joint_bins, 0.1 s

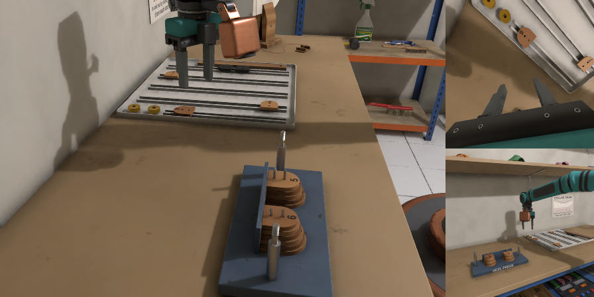R joints -13 15 84 0 81 -132, 790 173 932, 0 1 -100, -57 -82 0, 56. Camera 589 957 1213, 16 -86 -48, -98 -18 1

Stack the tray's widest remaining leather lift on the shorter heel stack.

133 131 129 128 124 100 130
